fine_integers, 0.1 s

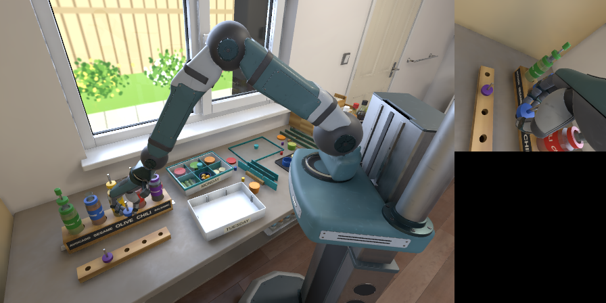R 656 53 949, 0 0 -100, 100 7 0, 24, tips 15 28 124, 21 67 125, 4 68 125. Base. Camera 281 555 1518, 9 -84 -53, -99 -11 2
65617,5339,94949,21442,22908,26,2432,1533,2801,12382,2130,6704,12493,372,6762,12498,0,0,0

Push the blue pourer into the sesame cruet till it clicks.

70339,4101,99145,21751,22712,-14,921,1638,3891,12119,2079,5892,12273,405,6354,12323,-4,0,0
